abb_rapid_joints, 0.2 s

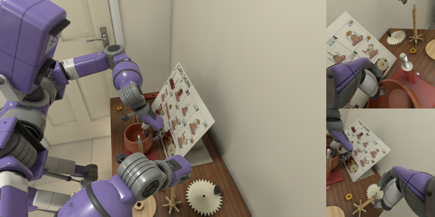R joints 131 79 -80 107 97 -66 -1, 518 -313 199, 5 3 -100, 86 50 6, 36, tips 15 21 124, 24 72 125, 6 72 125, -10 41 66. L joints 129 18 -92 105 71 -81 69, 487 -54 101, -18 10 -98, -92 32 20, 19, tips 16 -31 124, 22 -65 125, 5 -65 125, -12 -60 121. Torso joints 323. Base. Camera 431 -579 740, 15 72 -68, 98 -21 0
T_ROB_R: MoveAbsJ [130.6,78.9,-79.6,107.1,97.2,-65.8,-1.0], vmax, fine, tool0;
T_ROB_R: g_MoveTo 35.9;
T_ROB_R: Set_thumb [15.1,21.1,124.0];
T_ROB_R: Set_index [23.9,71.9,125.3];
T_ROB_R: Set_middle [6.0,72.2,125.3];
T_ROB_R: Set_ring [-10.0,40.5,66.0];
T_ROB_L: MoveAbsJ [129.0,17.8,-91.5,105.2,70.9,-81.3,69.2], vmax, fine, tool0;
T_ROB_L: g_MoveTo 19.0;
T_ROB_L: Set_thumb [15.7,-31.1,123.6];
T_ROB_L: Set_index [21.9,-65.2,124.7];
T_ROB_L: Set_middle [4.9,-65.0,124.6];
T_ROB_L: Set_ring [-11.8,-60.2,120.9];
Set_torso [322.8];
Set_base [0.0,0.0,0.0];

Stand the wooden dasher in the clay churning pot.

T_ROB_R: Set_thumb [14.7,20.9,124.3];
T_ROB_R: Set_index [23.4,71.0,124.9];
T_ROB_R: Set_middle [6.0,72.4,125.4];
T_ROB_R: Set_ring [-10.0,40.4,66.4];
T_ROB_L: MoveAbsJ [129.2,17.8,-91.4,105.2,71.2,-81.5,69.1], vmax, fine, tool0;
T_ROB_L: g_MoveTo 23.9;
T_ROB_L: Set_thumb [14.9,-27.4,124.2];
T_ROB_L: Set_index [20.9,-66.3,125.7];
T_ROB_L: Set_middle [3.9,-66.6,125.6];
T_ROB_L: Set_ring [-12.8,-66.2,121.8];
Set_base [-0.2,0.0,0.0];
